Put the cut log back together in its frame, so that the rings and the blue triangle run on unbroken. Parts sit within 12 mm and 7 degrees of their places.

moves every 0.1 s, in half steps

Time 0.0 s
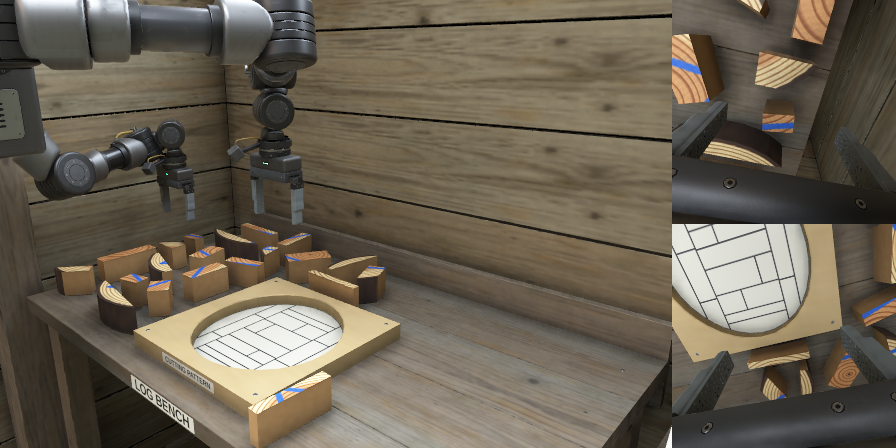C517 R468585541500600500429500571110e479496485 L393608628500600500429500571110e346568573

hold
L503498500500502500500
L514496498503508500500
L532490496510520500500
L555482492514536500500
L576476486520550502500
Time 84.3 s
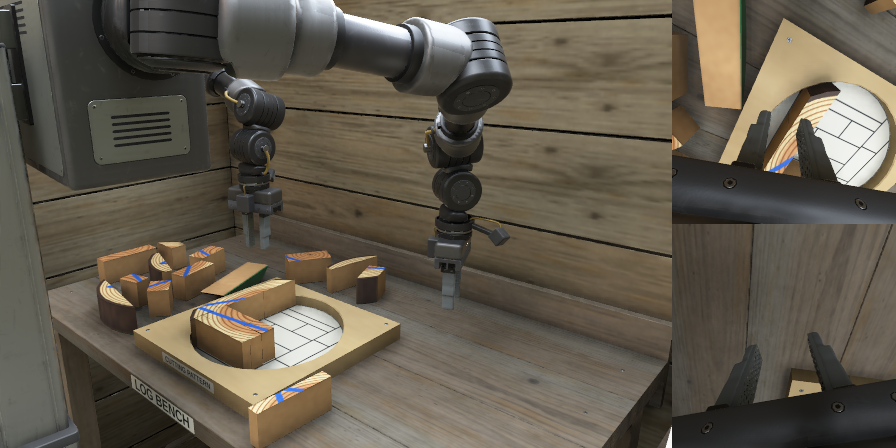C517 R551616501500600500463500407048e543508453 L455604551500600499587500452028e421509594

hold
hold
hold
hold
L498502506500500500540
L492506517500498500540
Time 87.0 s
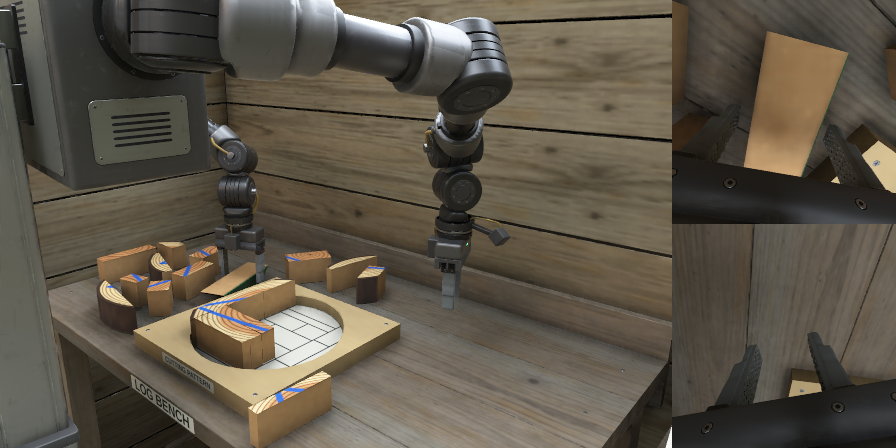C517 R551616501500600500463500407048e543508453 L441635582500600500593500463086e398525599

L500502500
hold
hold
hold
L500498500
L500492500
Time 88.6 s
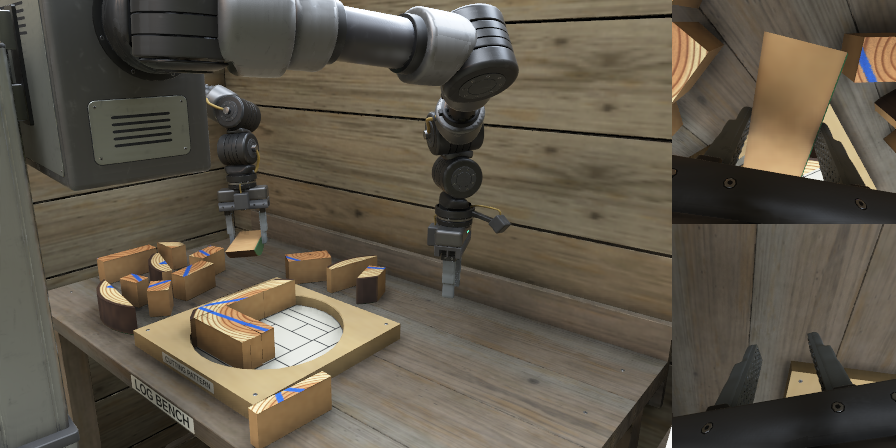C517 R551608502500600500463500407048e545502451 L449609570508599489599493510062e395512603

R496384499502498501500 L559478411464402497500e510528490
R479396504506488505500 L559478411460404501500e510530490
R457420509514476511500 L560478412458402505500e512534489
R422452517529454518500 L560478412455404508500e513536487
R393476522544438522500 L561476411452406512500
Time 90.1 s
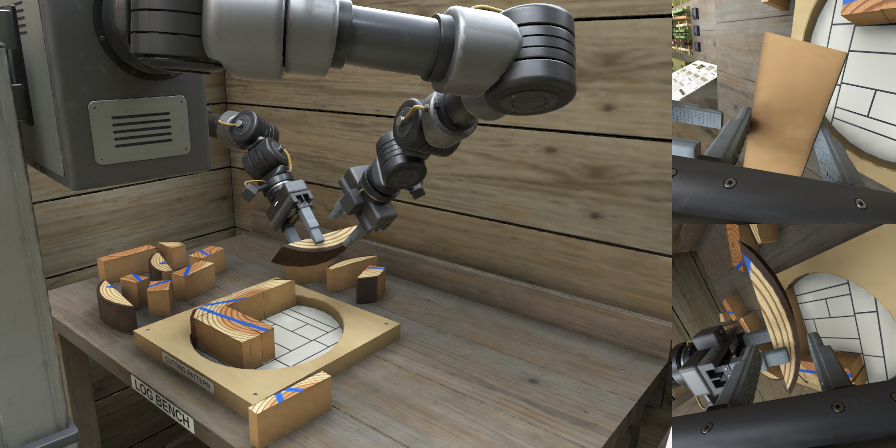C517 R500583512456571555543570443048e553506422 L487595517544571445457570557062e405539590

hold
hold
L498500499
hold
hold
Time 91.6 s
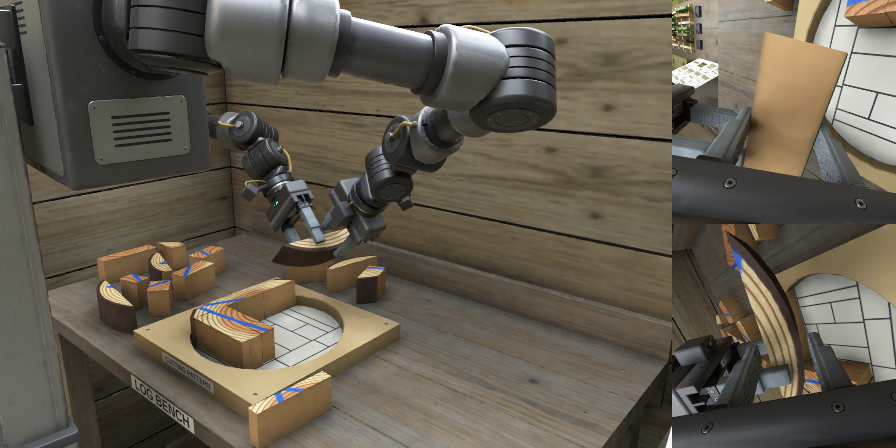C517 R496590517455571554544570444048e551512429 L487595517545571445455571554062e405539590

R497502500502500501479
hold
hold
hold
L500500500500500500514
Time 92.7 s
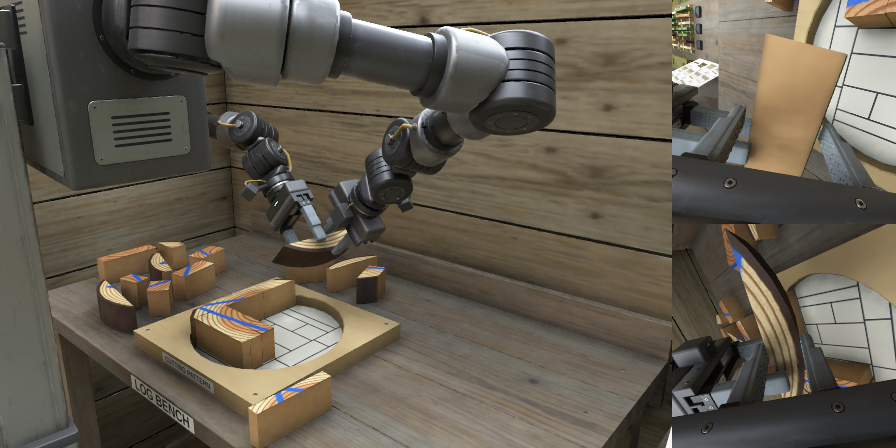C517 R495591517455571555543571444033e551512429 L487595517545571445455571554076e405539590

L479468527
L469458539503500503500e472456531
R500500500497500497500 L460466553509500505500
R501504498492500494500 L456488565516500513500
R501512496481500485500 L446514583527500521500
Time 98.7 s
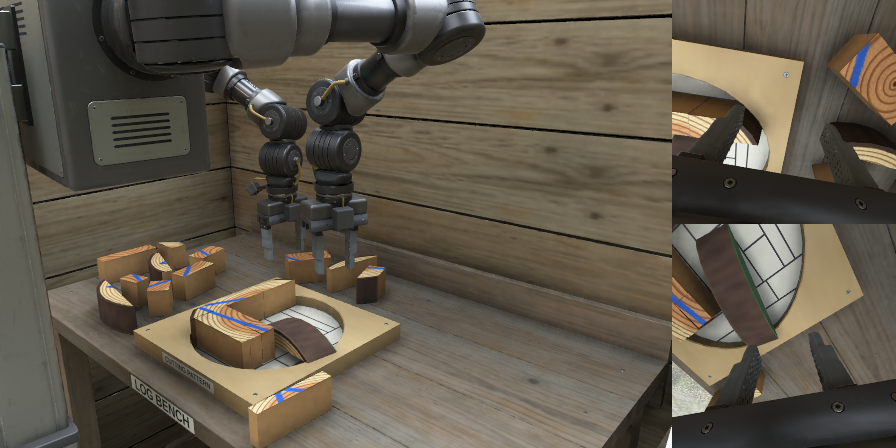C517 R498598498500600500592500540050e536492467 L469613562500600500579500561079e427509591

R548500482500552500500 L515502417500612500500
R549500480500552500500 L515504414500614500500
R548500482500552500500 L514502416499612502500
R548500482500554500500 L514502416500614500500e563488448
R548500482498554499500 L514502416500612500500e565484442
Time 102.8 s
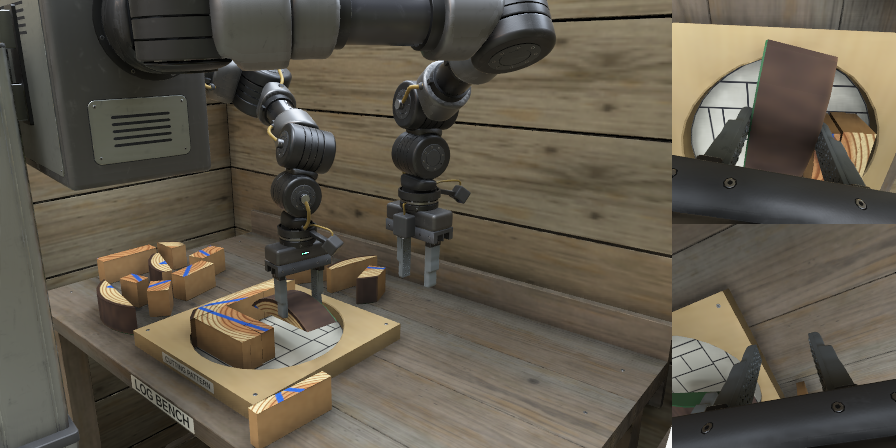C517 R533598485500600500562500422050e551494438 L481614494500600499419500442062e463518546

R499476502502500501500 L506456512494482495500
R491456508505498504500 L513476528483460492500
R477440520511498509500 L523480544473438486500
R452448541523496519500 L529478559463418486500
R430466559536494529500 L533474568453408488500
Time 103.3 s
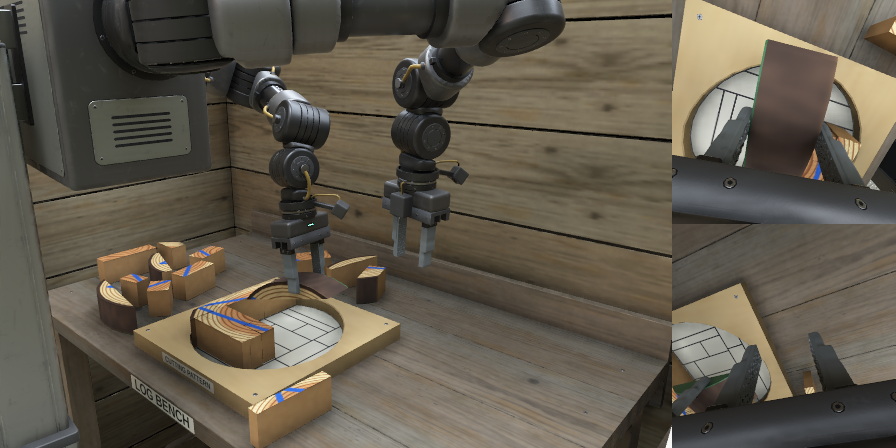C517 R529588488494600507563509423050e552489433 L485606501511598486445494416062e454517563

R414484572546490535500e513538452 L536472570447404493500
R406490579552490537500 L539472570440406498500
R403492579554490538500 L539470567436410503500
R407490577554492538500 L537468568434414509500
R422490565546494532500 L533470565434424511500
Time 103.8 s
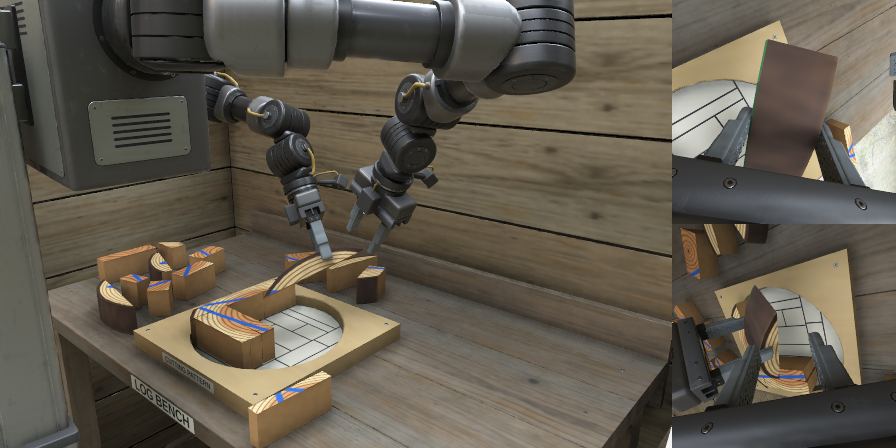C517 R508585506465584542559555440050e553503423 L494599517534584458516451415062e425528586

R443494549535496523500 L528474558440436514500
R466496529523498513500 L519482541456456511500
R484498513 L512488523474474507500
L507496508488490503500
R498500499502500501500
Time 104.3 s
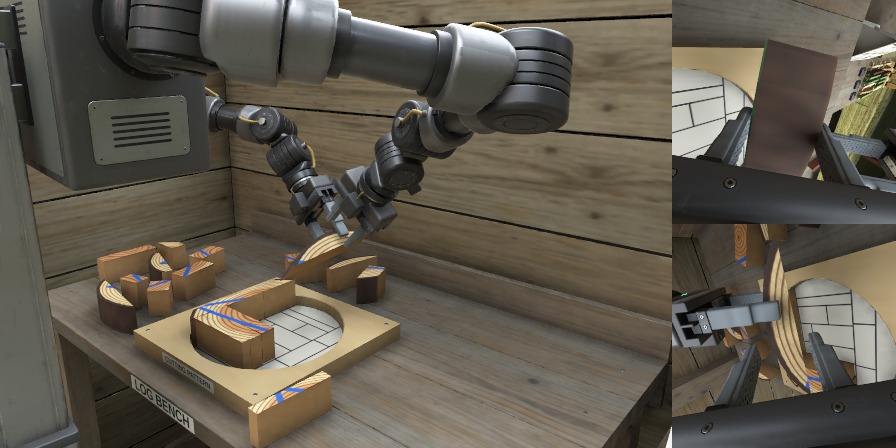C517 R500584513456571555553570452050e552512420 L498595527545571446545430445062e412533590

L500498500500500500500
L500498500
hold
hold
hold
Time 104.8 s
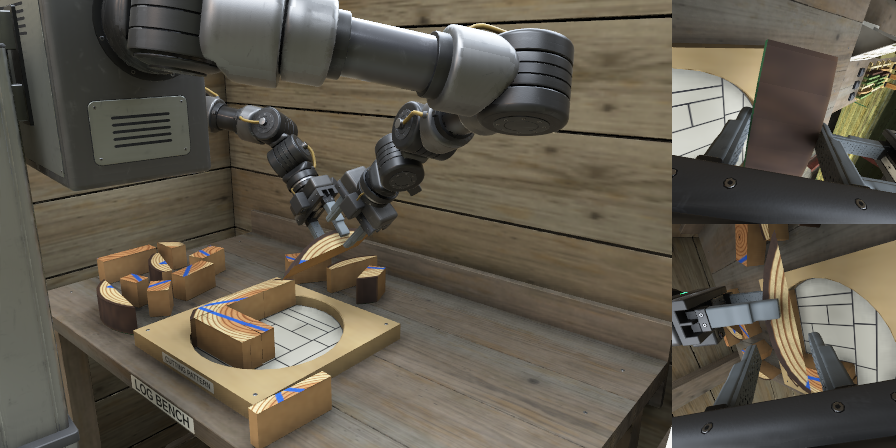C517 R499584513455571555553570452050e552512420 L499595527545571446545429445062e412533590

R500502500
R497506503
R491514511
R485522519
R480528522
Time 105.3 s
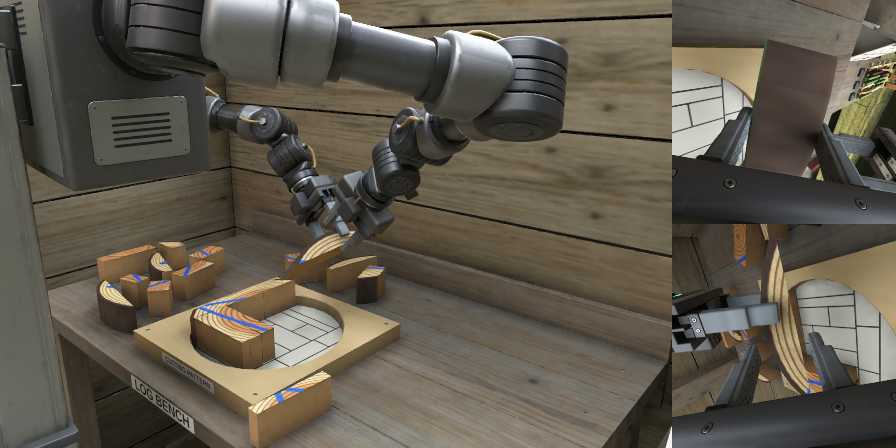C517 R498587515455571555553570452050e552514422 L499595527545571446545430445062e412533590

R480528522
R485522516
R491514511e495506519
R496506505
R499502502500500500478
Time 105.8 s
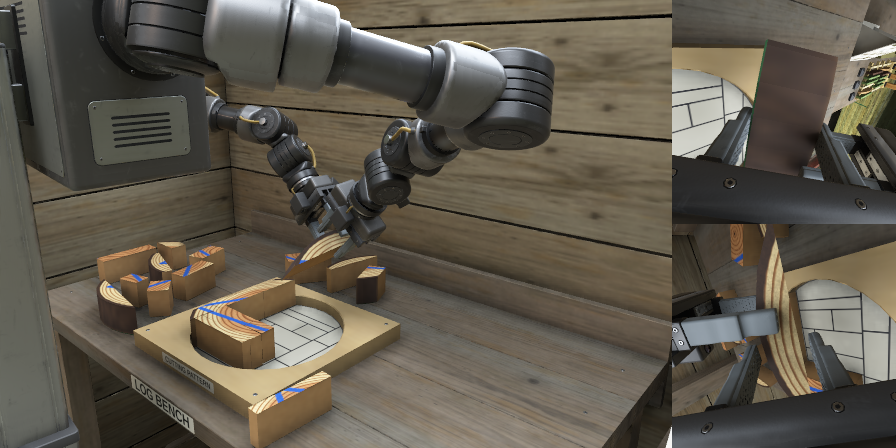C517 R495591518455571555553570452050e550517427 L499595527545571446545430445062e412533590

R500500500
hold
hold
L498500499500500500514
hold
R500500500500500500490
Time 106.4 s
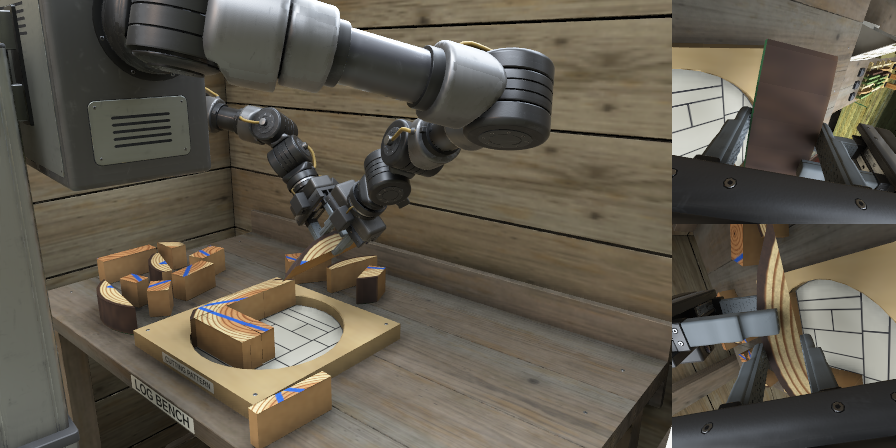C517 R495592518455571555553570452034e550517427 L499595526545571445545429445071e412533590

R500498500
L499498502
L495492506
L490484512
L477468525
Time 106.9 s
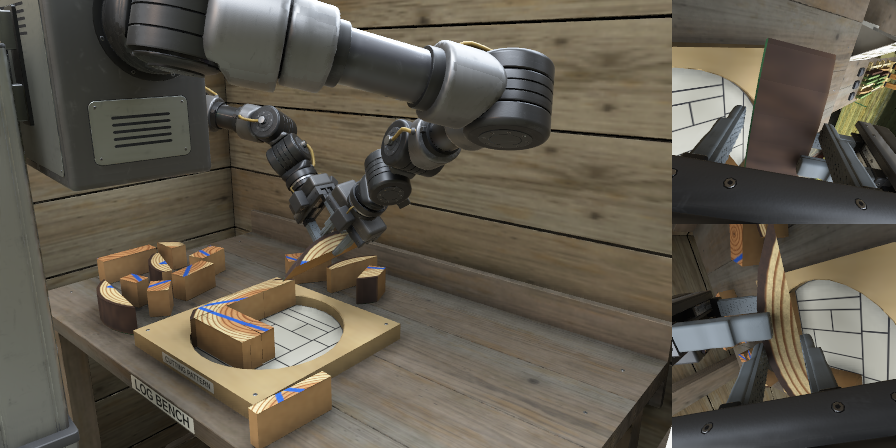C517 R495592518455571555553570452033e550517427 L498594527545571445545429445076e411532591

L467458538502500501500
R498500499497500497500 L456466549508500506500
R498504499492500494500 L445488556516500513500e472454529
R503514497481500485500 L429514569527500521500e480450525
R505524494469500475500 L412532581535500530500
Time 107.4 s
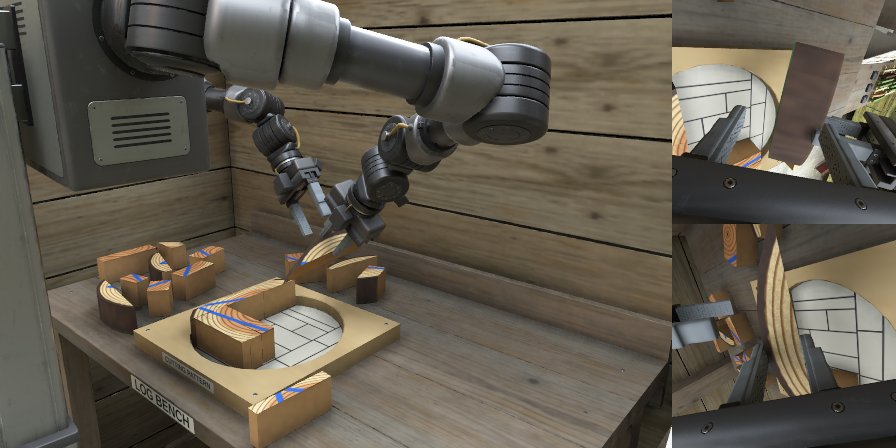C517 R495593518458575551556566449033e550515431 L487589539540579453550438439076e404523597

R506530492458500466500 L402540590541500535500
R506534489452500461500 L395542595542500537500
R507534488449498459500 L394542597544502535500
R510532488449500459500 L397540597544502535500
R509526489455500464500 L408534585541500533500e512468504
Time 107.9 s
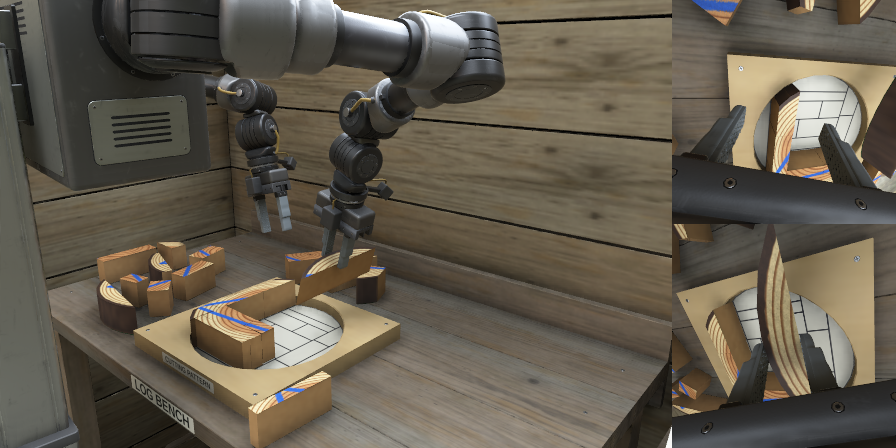C517 R497601515485597518570523432033e541505459 L463599561515597482562477425076e401515601

R508518491463500470500 L422528571536500529500e522464502
R506510492477500481500 L447518547525500520500e519466502
R504504495489500488500 L470510527514500511500e516476500
R501502496 L488504508506500505500
R500500497498500499500
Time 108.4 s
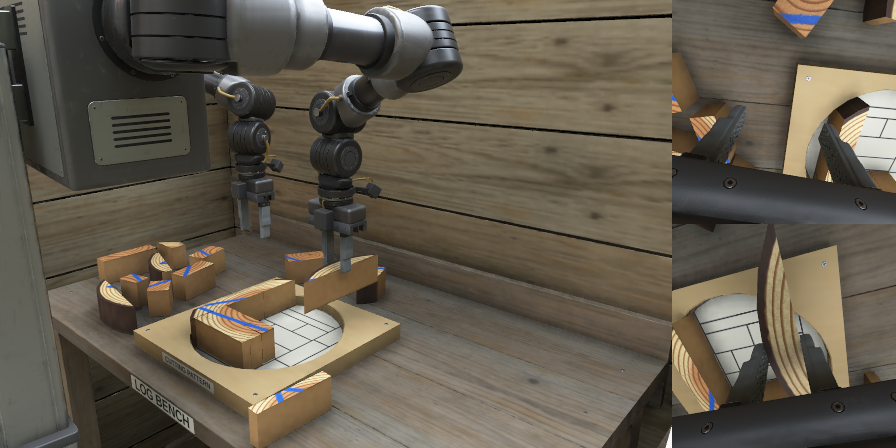C517 R498603514500600500571500430033e531503473 L451603571500600500563500423076e405508601

hold
L500500500
hold
hold
R494500498500502500500 L503502505
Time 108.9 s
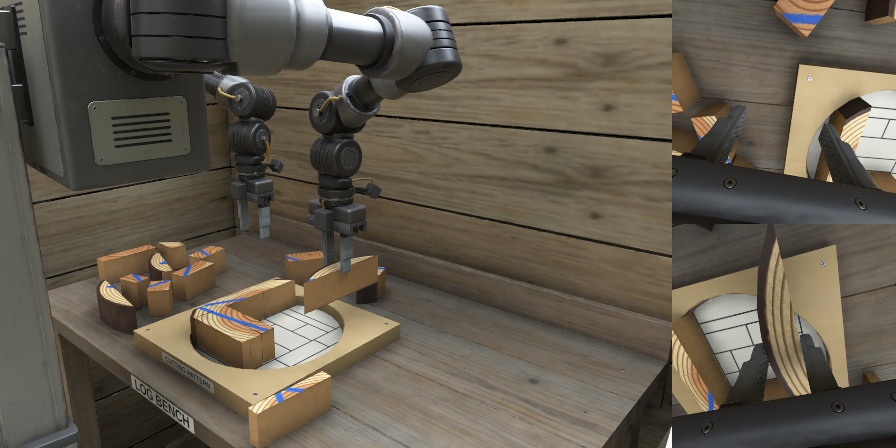C517 R498603514500600500571500430033e531503473 L451603571500600500563500423076e405509601

R486500492500508500500 L509506518
R465502480500522500500e496506505 L524518547
R444504471500534500500e492512507 L537528576
R424506460500546500500 L550540604
R415506455500552500500 L555542616500500500500
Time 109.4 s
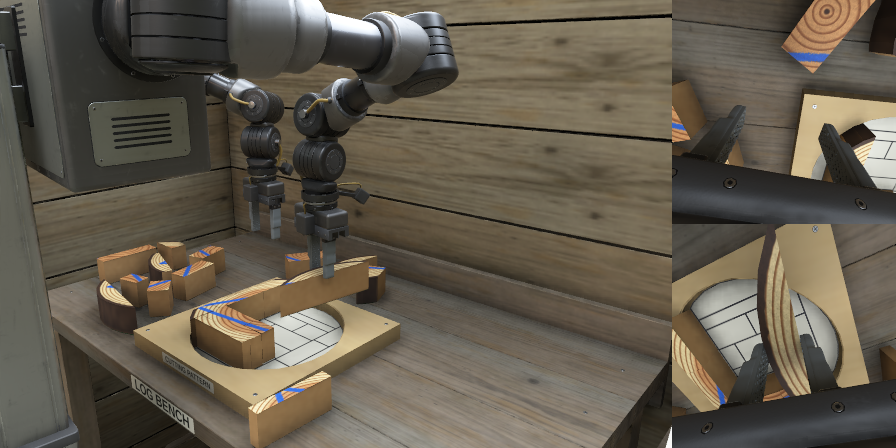C517 R489604509500600500556500417033e529505474 L457607584500600500563500423076e406510600

R417508454500552500500 L555546613
R426506461500546500500 L551538600
R450504473499532502500 L536526570
R473502483499518502500 L520514542
R488500493500508500500 L507506516
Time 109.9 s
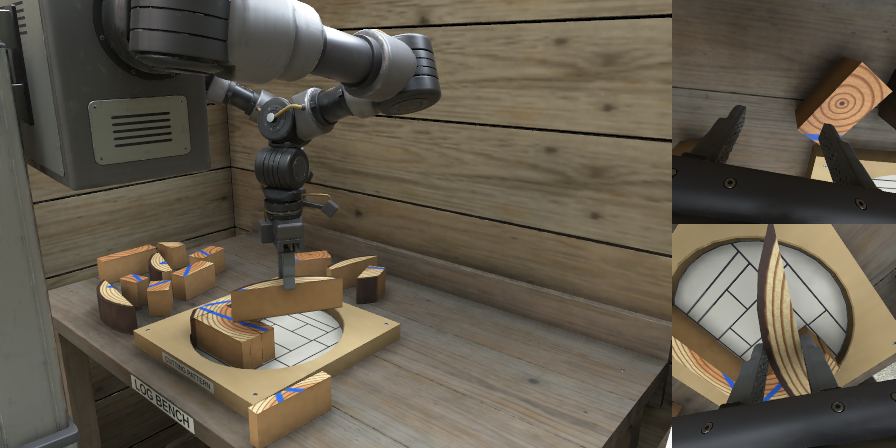C517 R475606501500600500527500404033e524512477 L467616605500600499563500423076e416514595

R495498496
hold
hold
hold
hold
B500500501
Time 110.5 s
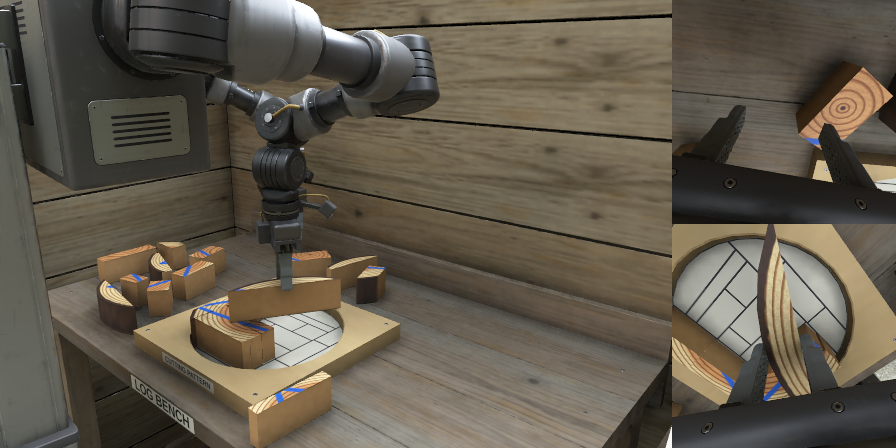C517 R474606501500600500526500403033e524512478 L467616605500600500563500423076e416514595

L500498500 B501500507
B502500520
R499498502 B503500535
L495502503 B504500549
R496498504 B505500560
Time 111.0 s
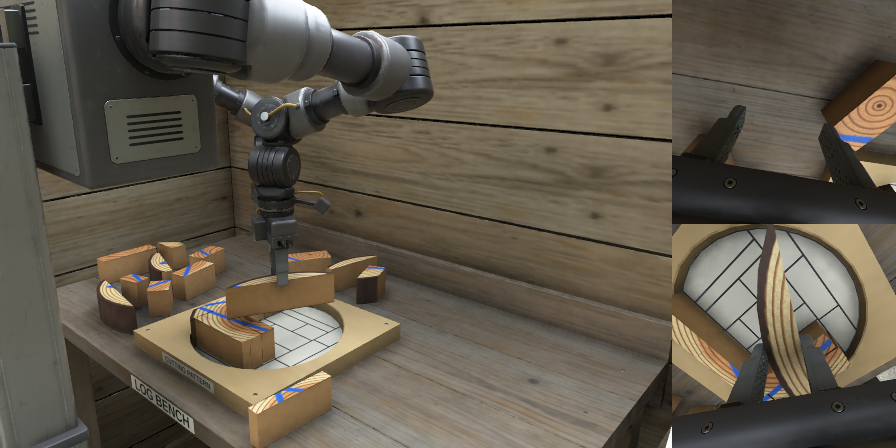C517 R470606507500600500535500406033e522512489 L454616611500600500570500429076e404514596

B506500567
L497500500 B507500572
B507501575
B506501575
B505501571
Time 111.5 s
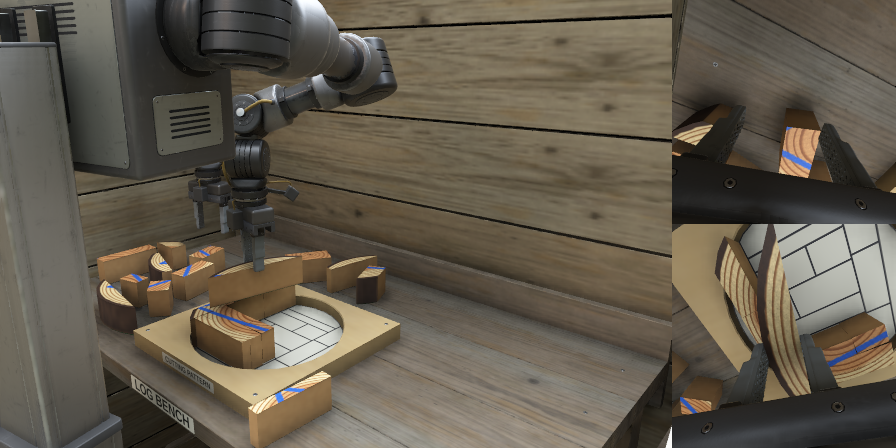C517 R455606526500600500558500419033e510512521 L412616621500600500586500450076e368514594

B505501564
B505501555
B503500543
B501500528
L506498498 B500500515
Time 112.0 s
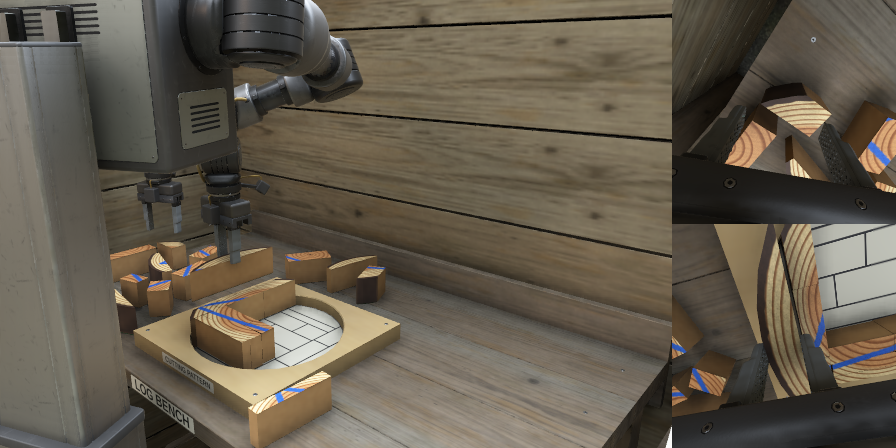C517 R442606535500600500572500430033e497512540 L383616621500600500594500466076e344514586

R505498496 L507496497
hold
R502500499
hold
hold
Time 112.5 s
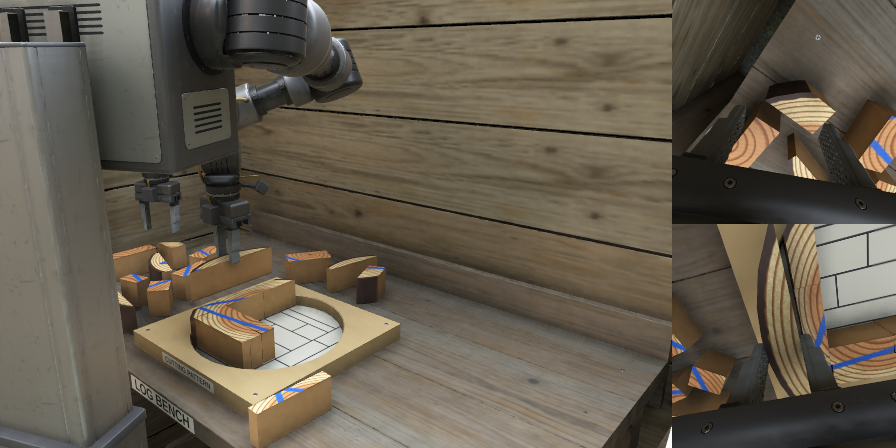C517 R442606535500600500572500431033e497512541 L382616621500600500594500467076e344514586

L498500501
hold
hold
R502506499
R501514502
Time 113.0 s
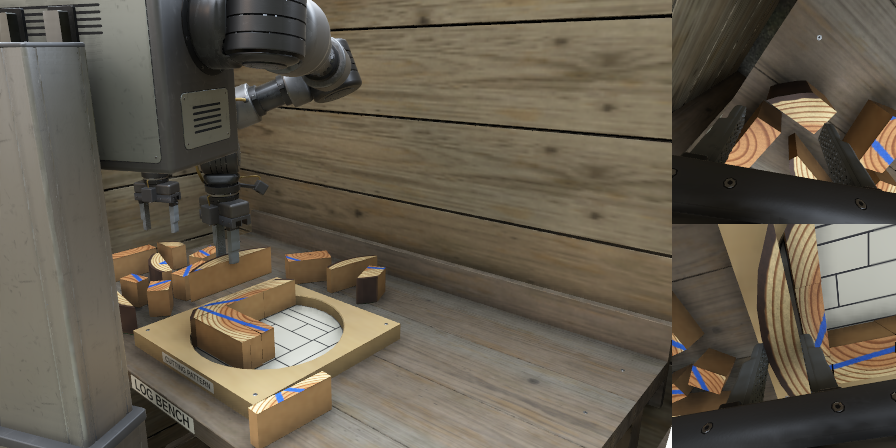C517 R442606535500600500572500431033e497512541 L382616621500600500594500467076e344514586

R501526502
R500534500
R504538494
R509536490
R511530490
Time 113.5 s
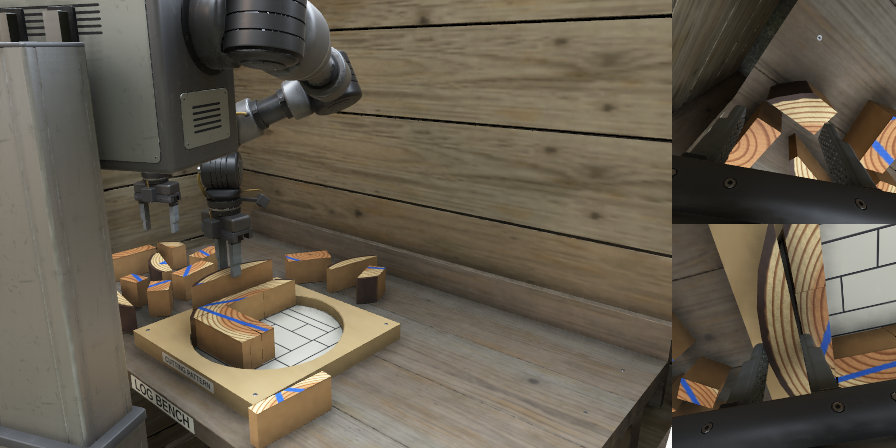C517 R443614534500600500572500431033e497518539 L382616621500600500594500467076e344514586

R507526491
R502526495
R501528497
R500522500
R500516500500500500500
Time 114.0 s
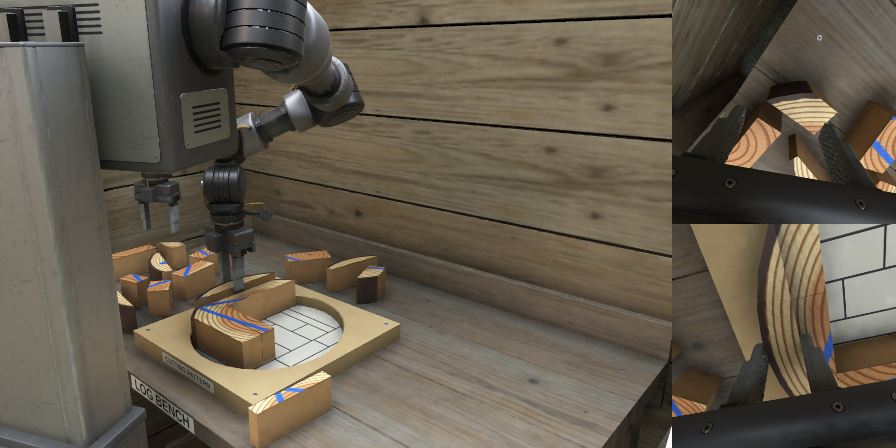C517 R444620533500600500572500431033e498523537 L382616621500600500594500467076e344514586

R500510500
R498508501500500500510
R498504501500500500505
hold
hold
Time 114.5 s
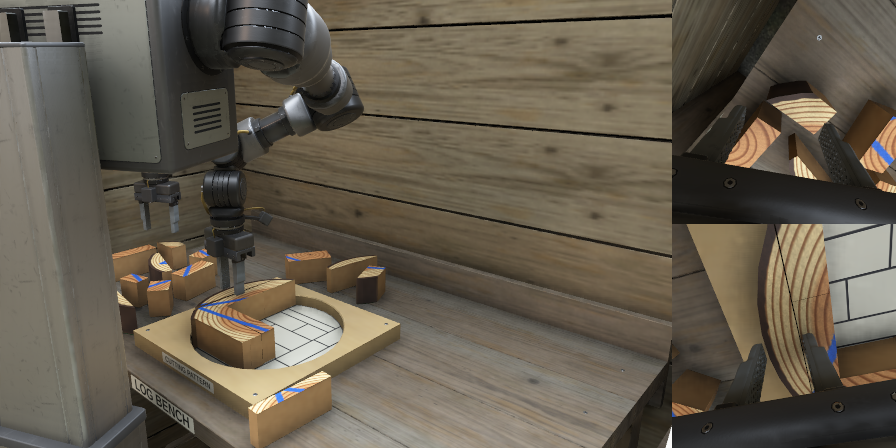C517 R443622533500600500572500431038e497525537 L382616621500600500594500467076e344514586

R500498500
R502488499
R505478502
R521468516500502500500
R544466533500504500510
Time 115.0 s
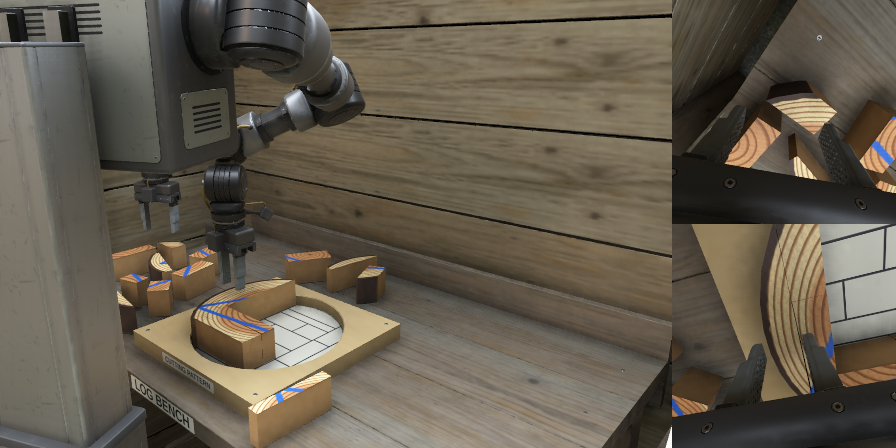C517 R444619534500600500572500430038e499522538 L382616621500600500594500467076e344514586

R576476557500506500500
R603490577500506500500e579460484
R618500591498508501500
R626500595500508500500
R623500593500510500500
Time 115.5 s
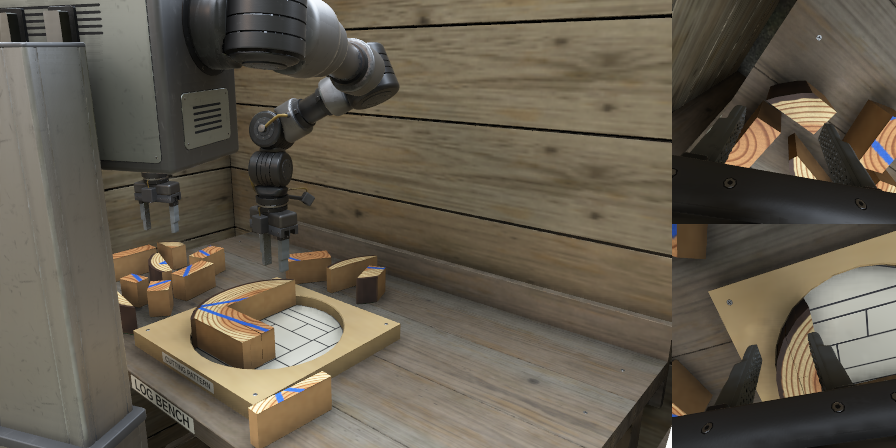C517 R467616552500600500568500426048e515514534 L382616621500600500594500467076e344514586

R624498595500508500500
R624498595500508500500
R626500595502508499500
R614500586502508499500
R597500573502508499500
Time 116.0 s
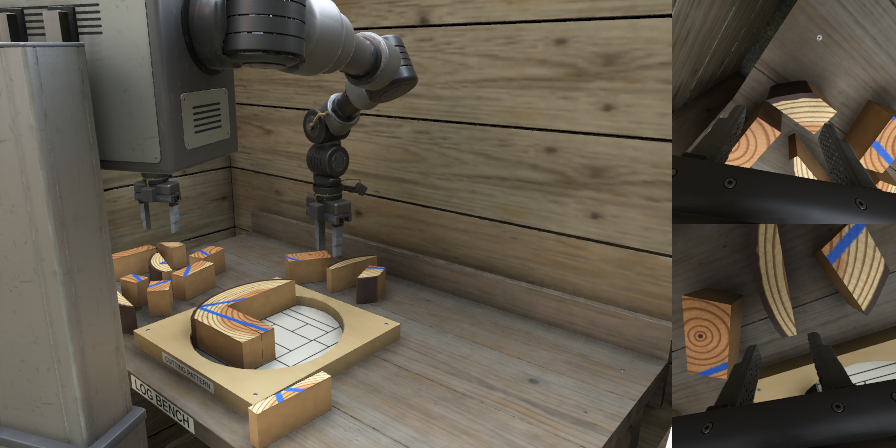C517 R496616574500600500563500422048e522511531 L382616621500600500594500467076e344514586

R565498551
R538500529
R513500512
hold
R500500500
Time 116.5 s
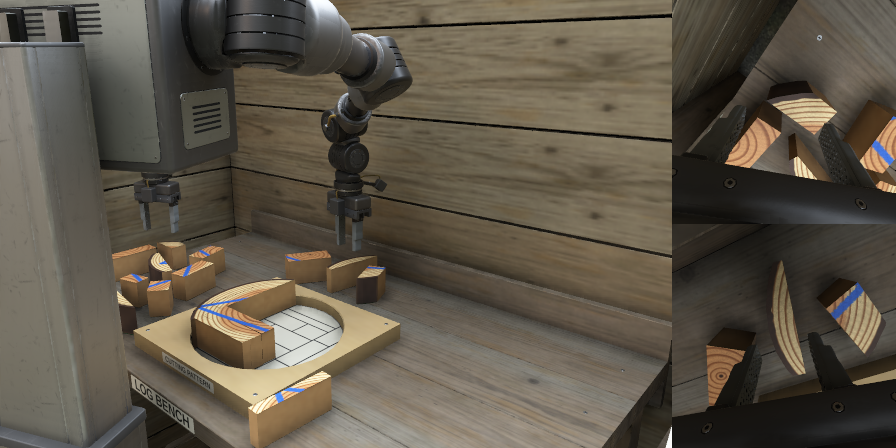C517 R505616582500600500561500421048e520512532 L382616621500600500594500467076e344514586

R502500499500502500500
hold
hold
R498504501
R498510501
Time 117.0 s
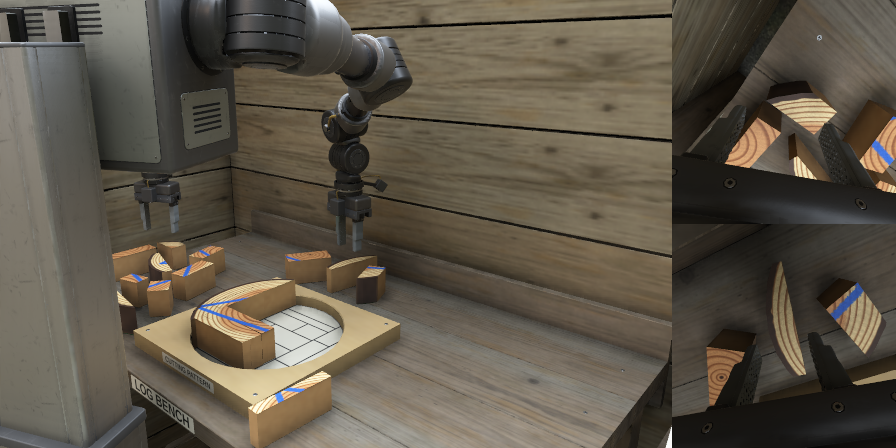C517 R506616582500600500560500420048e520512532 L382616621500600500594500467076e344514586

R498524501
R500536500
R500544500
R499544498
R500532500
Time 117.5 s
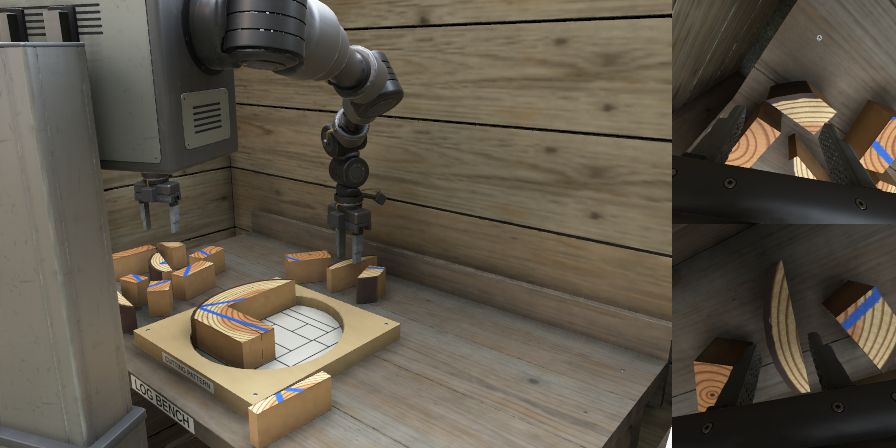C517 R505625582500600500560500420048e516518533 L382616621500600500594500467076e344514586

R499520498500500500477
hold
hold
hold
hold
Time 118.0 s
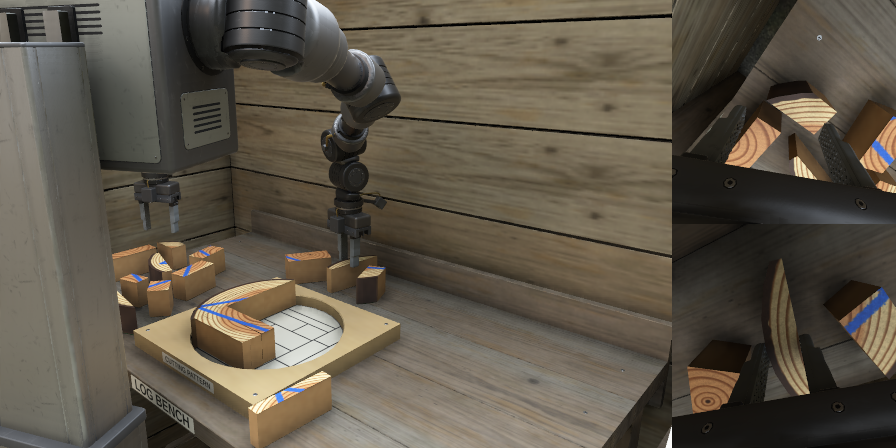C517 R505626582500600500560500420032e514520533 L382616621500600500594500467076e344514586

hold
R500498500
R500492500
R497480499500498500490e510476503
R490452491500490500500
R477424477500478500500
R451406452500456500500
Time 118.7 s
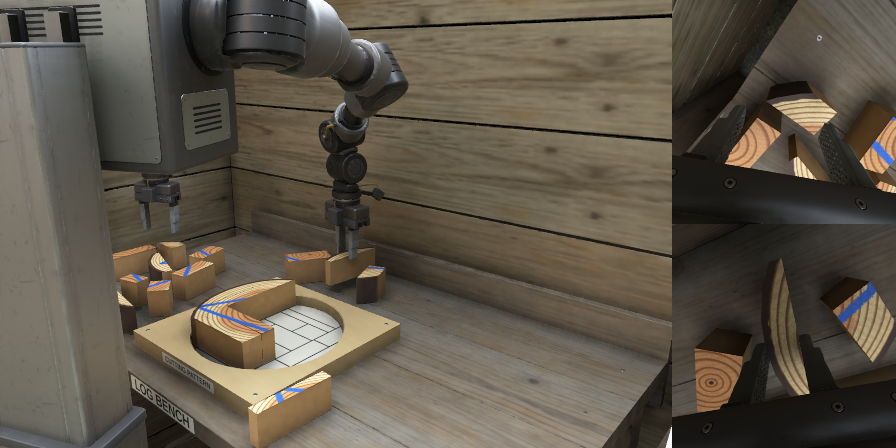C517 R504619581500600500565500424032e519513533 L382616621500600500594500467076e344514586

R426410425500434500500
R407434408500418500500
R400462400498410501500
R395484398498406501500e480474514
R395496398498404501500e463482522
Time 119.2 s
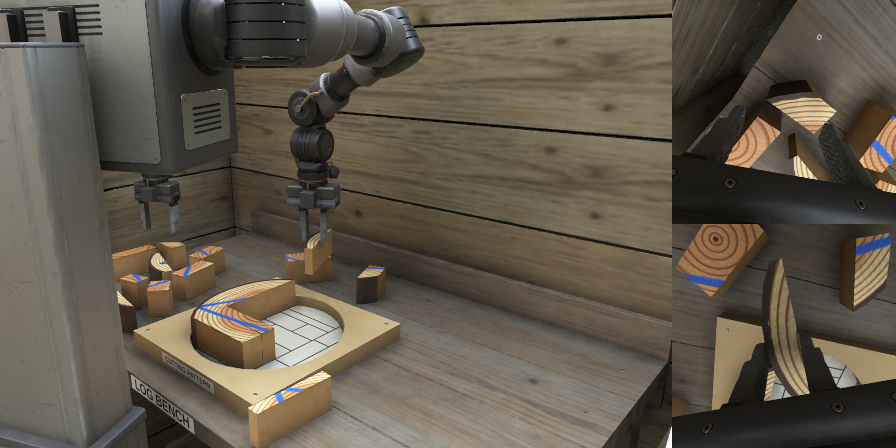C517 R486605563500600501595500470032e524499532 L382616621500600500594500467076e344514586

R395500398498404501500e446490528
R397500399498406501500e437498531
R395498398500406500500e423504534
R397500399500408500500e409508535
R407498408500416500500
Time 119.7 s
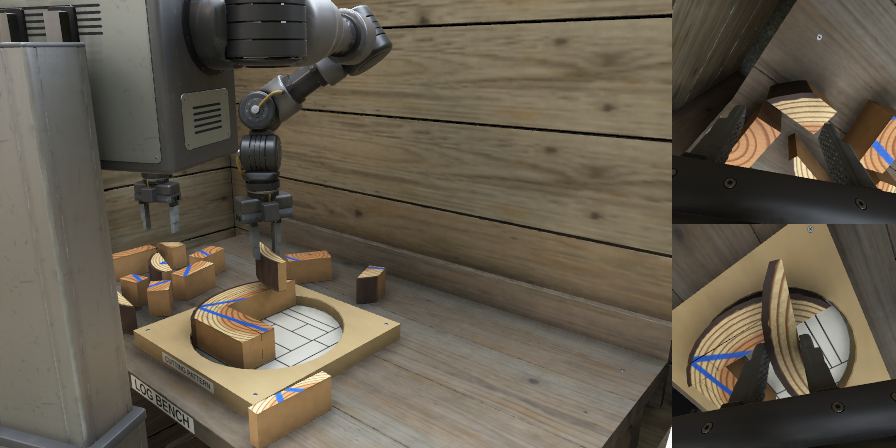C517 R459605536500600501585500553032e507498539 L382616621500600500594500467076e344514586

R420500421498428501500
R443500444498450501500
R469500469500470500500
R489500487500488500500
hold
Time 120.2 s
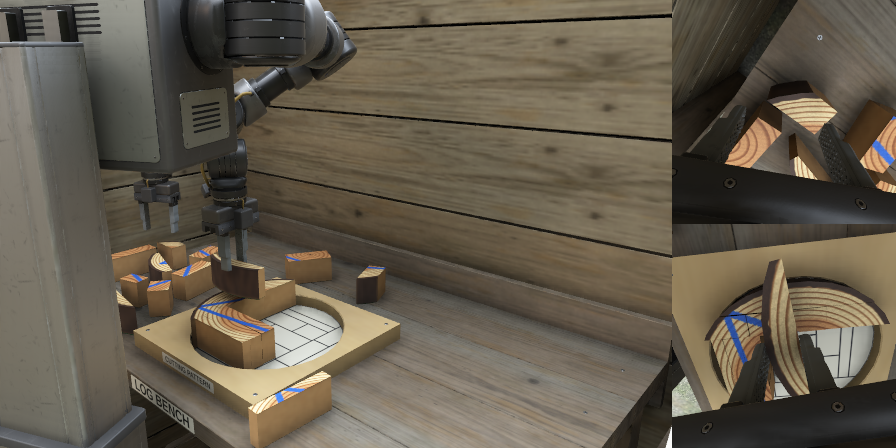C517 R447605524500600500559500581032e494501543 L382616621500600500594500467076e344514586

hold
hold
hold
R500498500 B496500498
B485500492
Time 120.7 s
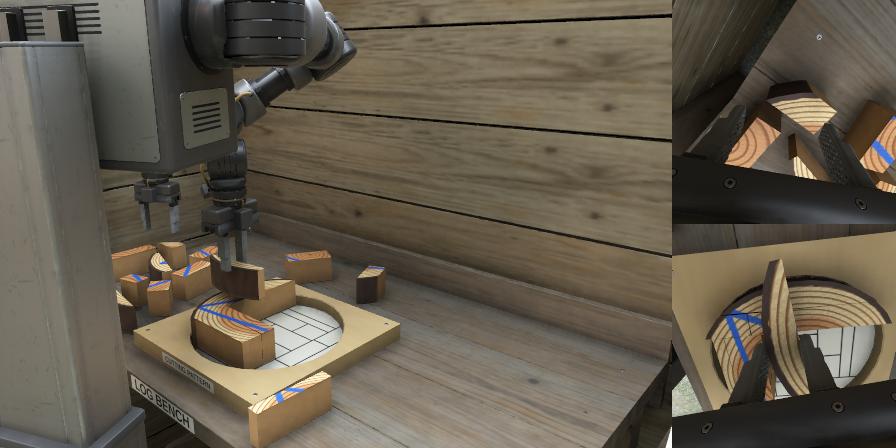C517 R447606523500600500559500581032e493501542 L382616620500600500594500466076e344514585

B469500484
B455501477
L499490486 B446501473
B443501471
B445501473
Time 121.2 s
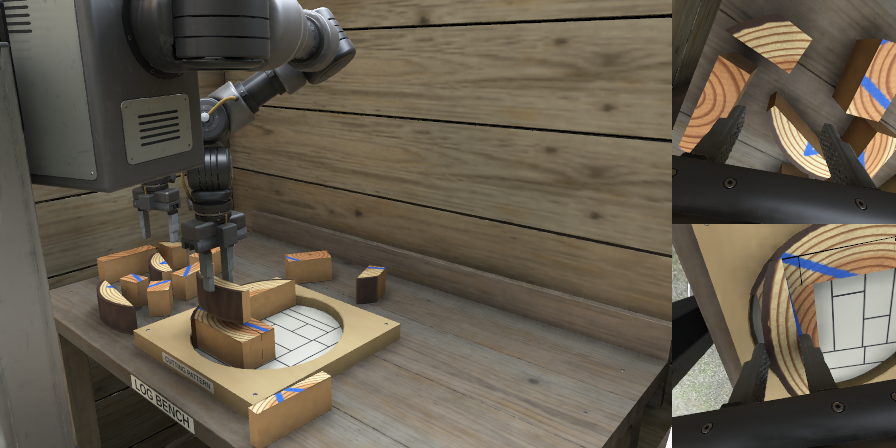C517 R443605495500600500566500575032e492501514 L388615597500600500591500458076e346514569

B454501476
L503508512 B467501483
L502510513 B483500491
hold
hold
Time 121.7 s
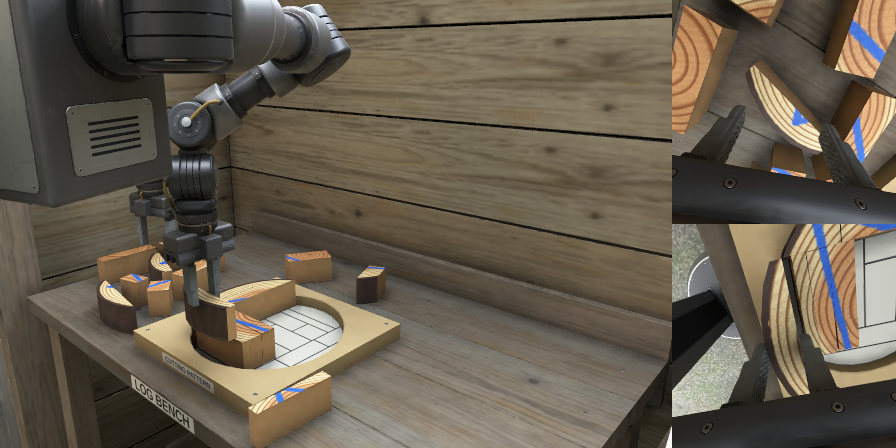C517 R441605483500600500569500572032e489501496 L389616588500600500589500454076e347514559

L501500502
hold
hold
hold
hold
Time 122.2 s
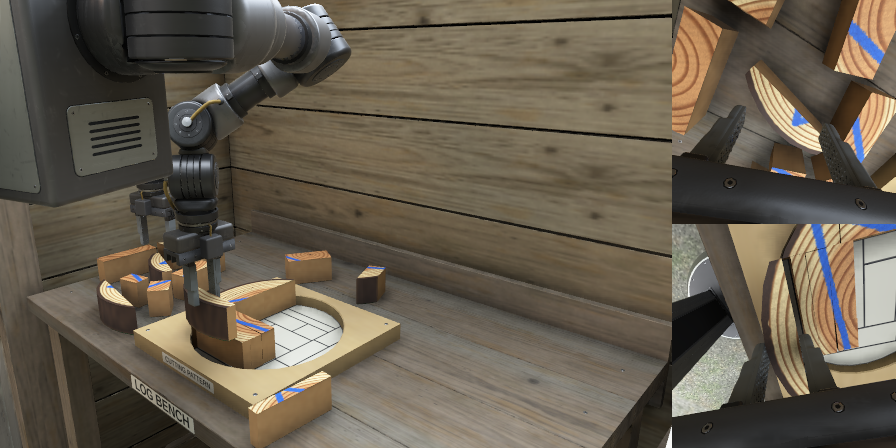C517 R441605483500600500569500572032e490500496 L390615588500600500589500454076e347514559

hold
R504500500
R507500496
R506506494
R504514495
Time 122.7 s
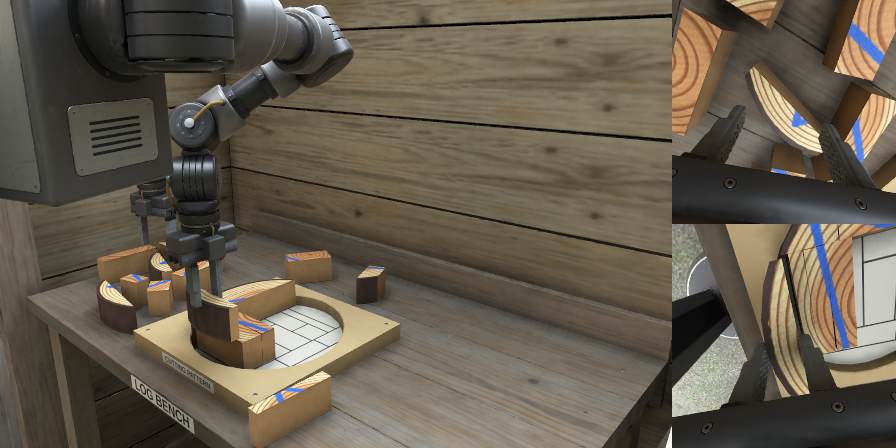C517 R442606483500600500569500572032e491501496 L390616588500600500589500454076e347514559

R502526499
R501534502
R500538509e509544491
R502536512e517552484
R502532512
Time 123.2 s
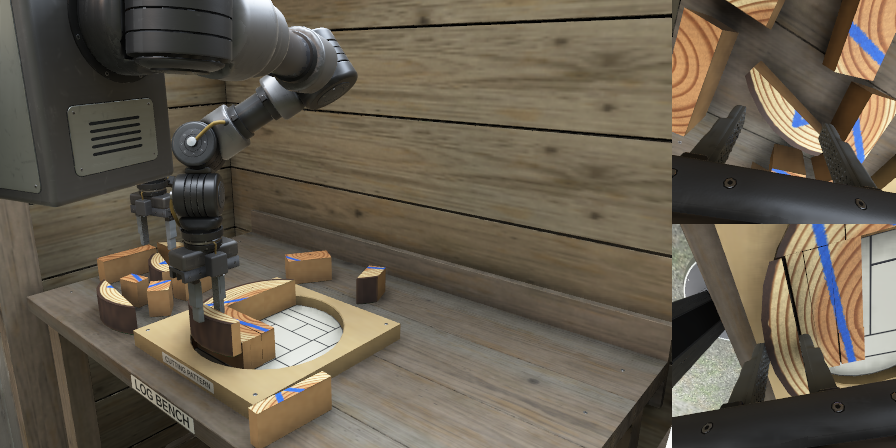C517 R442614485500600500569500572032e492509494 L390616588500600500589500454076e347514559

R503528510
R500526504
R499526503
R498524501
R498518501
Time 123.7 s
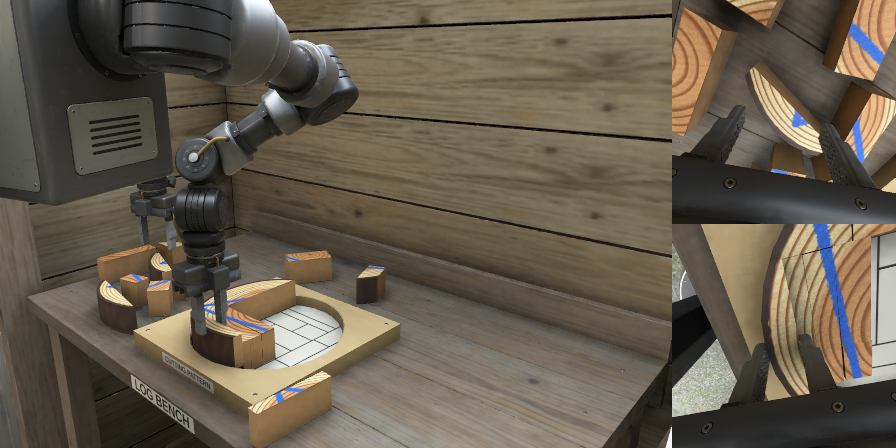C517 R442621486500600500569500572032e493516492 L390616588500600500589500454076e347514559

R499512498
R499508498500500500510
R499504498500500500505
hold
hold
